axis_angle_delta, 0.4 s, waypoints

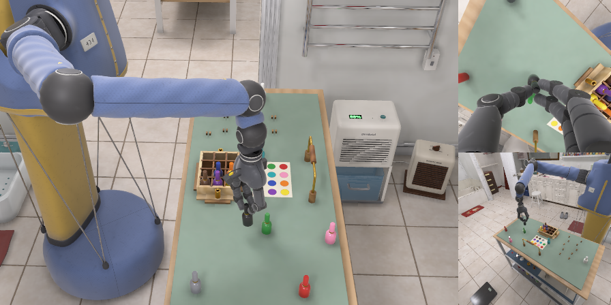R 811 -383 150, 0 -1 -100, -77 64 0, 4, tips 0 -14 176, 15 15 178, -15 10 176. Base. Camera 1113 -1448 1309, -24 71 -66, 95 32 0

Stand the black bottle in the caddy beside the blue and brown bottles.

position: -10.4 10.2 2.9; rotation: 0.51 0.86 0.02 1.7; gripper: 0.0; thumb: 0.0 0.6 -0.3; index: 0.0 -1.0 -0.4; middle: 0.0 0.0 0.0
base: 0.0 0.0 0.0
